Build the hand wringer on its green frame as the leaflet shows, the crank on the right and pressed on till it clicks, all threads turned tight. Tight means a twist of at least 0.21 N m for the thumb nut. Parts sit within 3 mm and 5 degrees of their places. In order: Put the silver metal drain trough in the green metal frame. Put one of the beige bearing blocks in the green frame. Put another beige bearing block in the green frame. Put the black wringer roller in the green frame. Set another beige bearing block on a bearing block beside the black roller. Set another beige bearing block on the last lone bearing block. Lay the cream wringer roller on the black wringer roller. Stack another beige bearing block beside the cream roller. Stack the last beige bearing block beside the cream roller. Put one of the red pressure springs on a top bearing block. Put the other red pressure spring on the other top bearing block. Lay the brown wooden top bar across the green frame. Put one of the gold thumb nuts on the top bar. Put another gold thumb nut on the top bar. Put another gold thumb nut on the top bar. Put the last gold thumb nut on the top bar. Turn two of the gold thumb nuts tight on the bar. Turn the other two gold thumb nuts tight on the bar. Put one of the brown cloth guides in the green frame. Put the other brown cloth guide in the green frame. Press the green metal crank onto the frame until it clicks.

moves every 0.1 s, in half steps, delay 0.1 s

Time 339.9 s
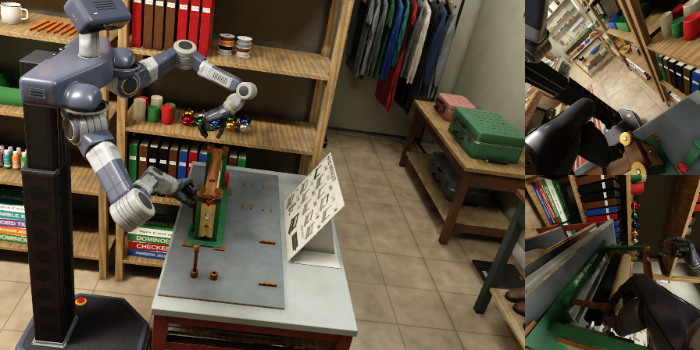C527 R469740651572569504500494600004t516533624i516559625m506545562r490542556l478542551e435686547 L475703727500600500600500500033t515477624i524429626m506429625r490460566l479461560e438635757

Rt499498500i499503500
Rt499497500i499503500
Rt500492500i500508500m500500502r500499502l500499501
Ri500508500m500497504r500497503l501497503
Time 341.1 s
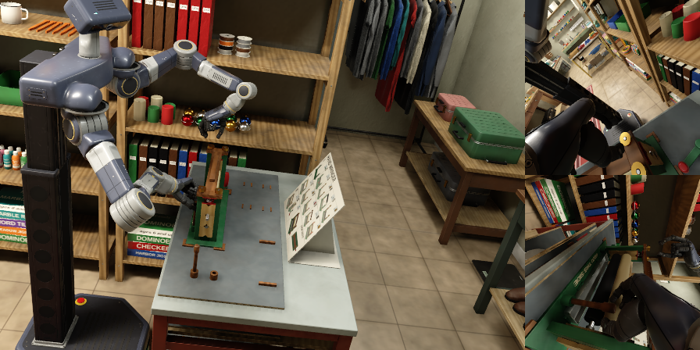C527 R469740651572569504500494600018t515524624i515570626m506543574r490540565l479539559e435686547 L475703727500600500600500500033t515477624i524429626m506429625r490460566l479461560e438635757

Lt500501500i500498500m500501500
Lt499508502i498489502m499508496
Lt499521502i496477502m499524477
Lt500529499i495472499m500525462
Lt500526497i494478496m502516461
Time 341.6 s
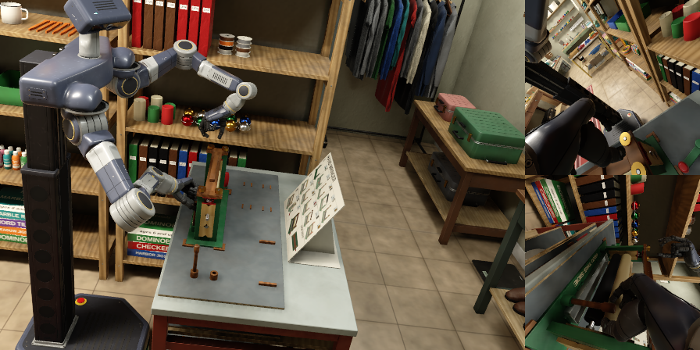C527 R469740651572569504500494600019t515524624i515570626m506544574r490540566l479539560e435686547 L475703727500600500600500500047t514491626i521411628m504447611r490460566l479461560e438635757

Li495488496m501505476
Lt500507498m500502490
Lm500501494
hold
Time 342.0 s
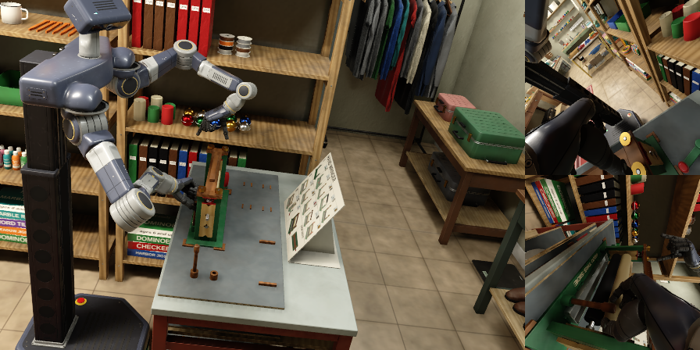C527 R469740651572569504500494600019t515524624i515570626m506544574r490540566l479539560e435686547 L475703727500600500600500500070t515512623i515397624m506457578r490460566l479461560e438635757

Lm500499497
hold
hold
R490492497
R475478496
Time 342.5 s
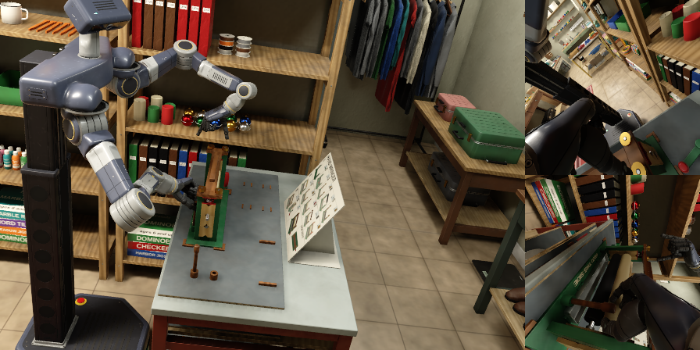C527 R469739651572569504500494600019t515524624i515570626m506544574r490540566l479539560e435686547 L475703727500600500600500500071t515512623i515397625m506456575r490460566l479461560e438635757

R463462497e507486495
R457448496e511482496
R463428497e519472498
R480406499500502500500e532454503
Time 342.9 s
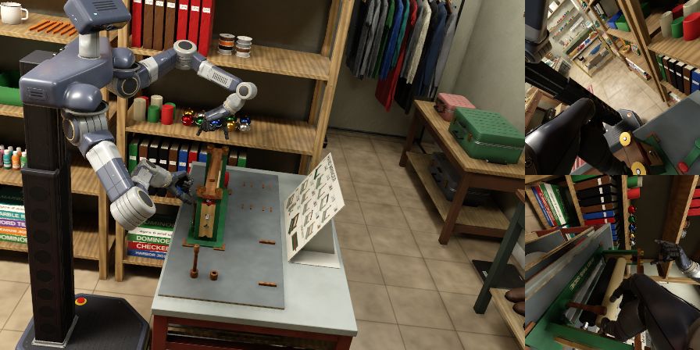C527 R461730651572569504500494600018t515524624i515570626m506544574r490540566l479539560e437682546 L475703727500600501600500500071t515512623i515397624m506456575r490460566l479461560e437635757

R494390499e542432505
R498380499e546414507
R498376499500500500500e538404508
R496376500e529400505
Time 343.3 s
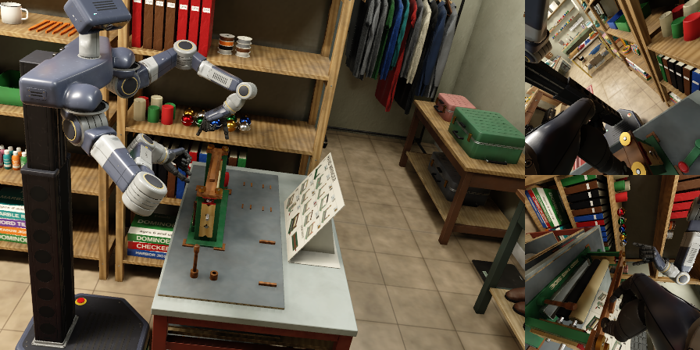C527 R461701650572569504501494600018t515524624i515570626m506544574r490540566l479539560e446664548 L475703727500600501600500500071t515512623i515396624m506456575r490460566l479461560e438635757

R496384500e514400503 Le504502497
R496398500e502412501 Le503502499
R496418498e496434500
R496442498e495460497
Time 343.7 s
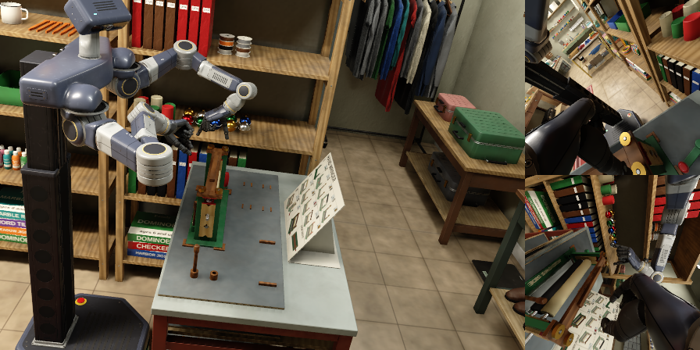C527 R460680650572569504500494600018t515524624i515570626m506544574r490540566l479539560e447644548 L475703727500600501600500500071t515512623i515396624m506456575r490460566l479461560e437635757

R498464499e495474497
hold
R498496499
hold
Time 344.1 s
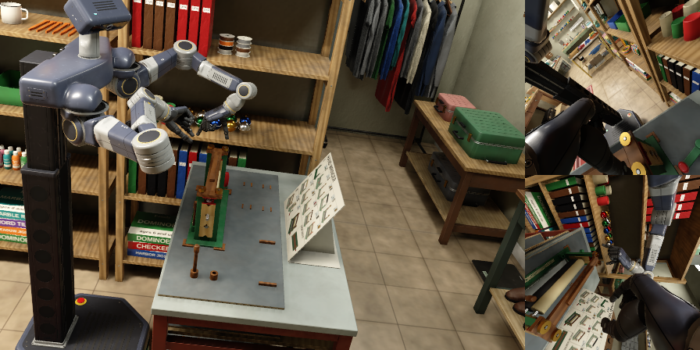C527 R460674650572569504501494600018t515524624i515570626m506544574r490540566l479539560e447641548 L475703727500600500600500500071t515512623i515396624m506456575r490460566l479461560e437635757

hold
B500499500
B498493500
B494482500
B490469499
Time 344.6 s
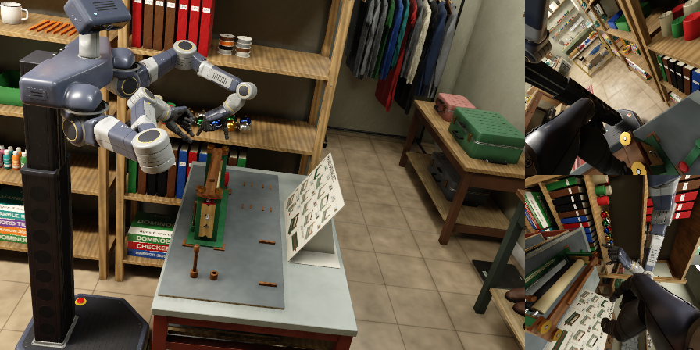C527 R459674649572569503501495600018t515524624i515570626m506544574r490540566l479539560e446641545 L474704725500600500600500500071t515512623i515396624m506456575r490460566l479461560e436635753

B488457499
B485449499
B483445499
B483443499
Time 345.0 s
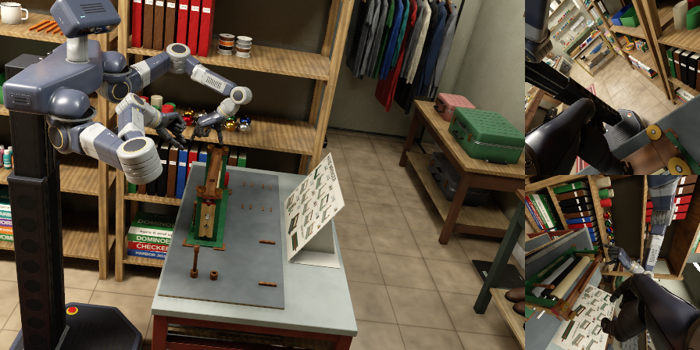C527 R452674624572569503501494600018t515524624i515570626m506544574r490540566l479539560e438641522 L467703701500600501600500499071t515512623i515396624m506456575r490460566l479461560e430635731

B484445499
B485450499
B487458499
B491468499
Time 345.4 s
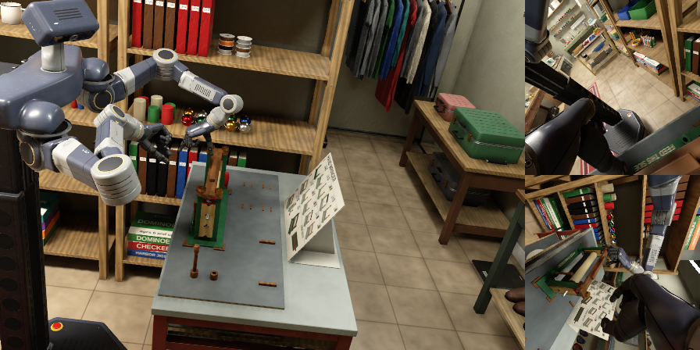C527 R446674604572569503501494600018t515524624i515570626m506544574r490540566l479539560e431641500 L462703680500600501600500499071t515512623i515396624m506456575r490460566l479461560e424635709

B494481499
B498493500
hold
hold
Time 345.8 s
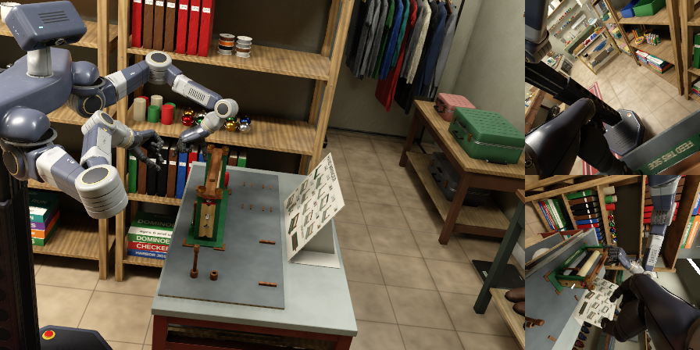C527 R444674597572569503501494600018t515524624i515570626m506544574r490540566l479539560e430641496 L460703673500600501600500499071t515512623i515396624m506456575r490460566l479461560e422635704

R497500501
hold
hold
hold
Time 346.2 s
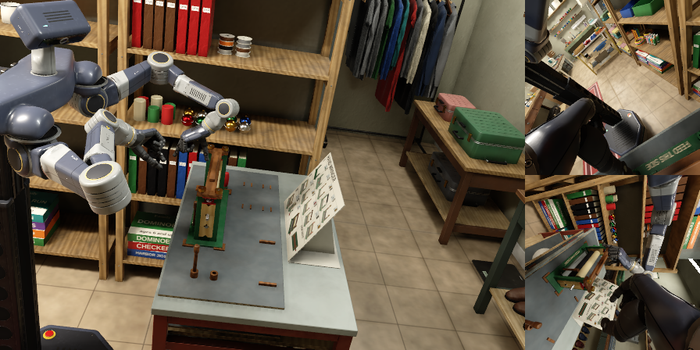C527 R444674598572569503501494600018t515524624i515570626m506544574r490540566l479539560e430641495 L460703674500600500600500499071t515512623i515396624m506456575r490460566l479461560e422635704

hold
hold
hold
hold
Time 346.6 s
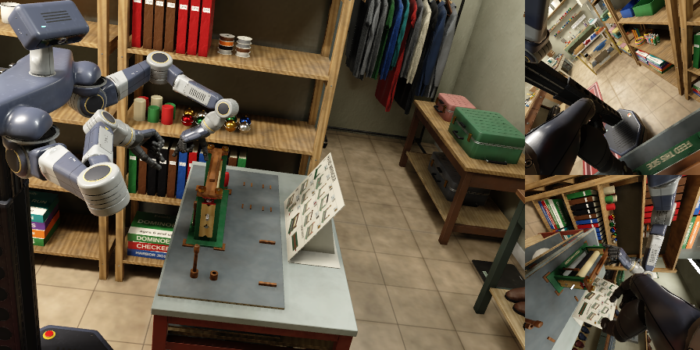C527 R444674597572569503501494600018t515524624i515570626m506544574r490540566l479539560e430641495 L460703674500600500600500499071t515512623i515396624m506456575r490460566l479461560e422635704

L501498480496492500500t500490501i500505501
L505500460489484499500t500483502i500512501
L512502441483476498500t500484501i500512500e512520495
L515504425479466496500t500487500i500508499e511524496
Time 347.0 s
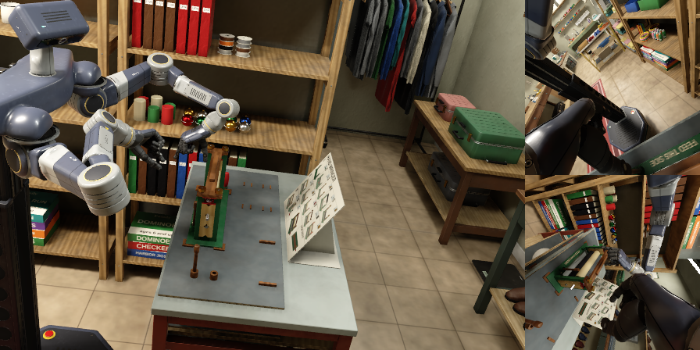C527 R444674597572569503501494600018t515524624i515570626m506544574r490540566l479539560e430641495 L461704668500600495600500507054t515500624i515406626m506456575r490460566l479461560e424638703

L516504410476460495500t500488500i500509499e506528501
L517506399472456493500t500488500i500513500e503530504
L519506395471456490500t500488500i500513500e496530507
L517504394471454486500t500491500i500512500e492534512
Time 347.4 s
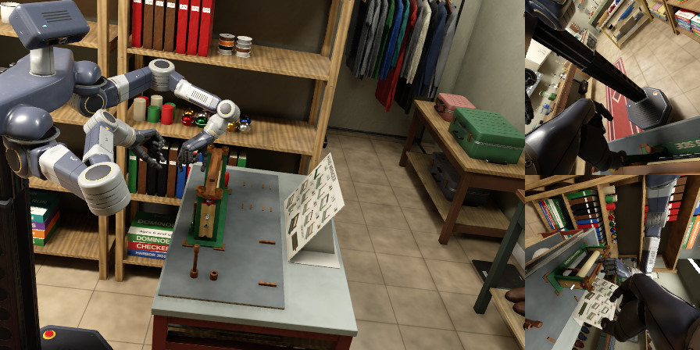C527 R444674597572569503501494600018t515524624i515570626m506544574r490540566l479539560e430641495 L466705644511596476591500542029t515483624i515421625m506456575r490460566l479461560e424644704

L517506394473454482500t501494499m500500499r500500499l500500499e489532513
L517506394476454481500t500501500i500502500m500501500r500500501l501500500e490532511
L515506394477454479500t500499500i500503500r500500501e495530506
L516508392478454478500t501486497i502516496m500500498r500499499l500500499e502520501
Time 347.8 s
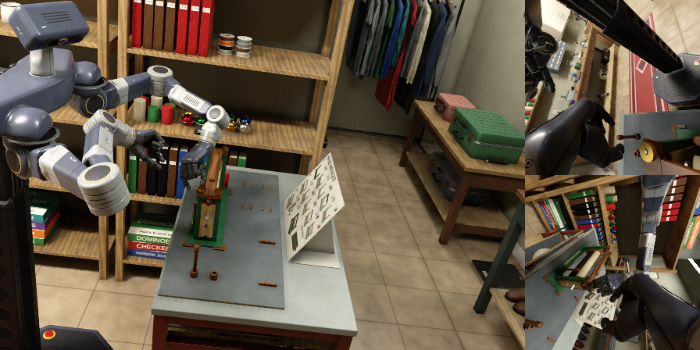C527 R444674597572569503501494600018t515524624i515570626m506544574r490540566l479539560e430641495 L471706623531589467574499567022t515479624i515427625m506457574r490460566l479461559e422650706

L516514392479454474500t500498500i500501500m500499500r500499500l500500501e514510489
L515522394482456473500t500492499i500507499m500499499r500500499l500500499e528492476
L512540405485462477500t499507502i498492502m500500501r500500501l500500501e545476455
L509560424489470481500i499495501e560454429
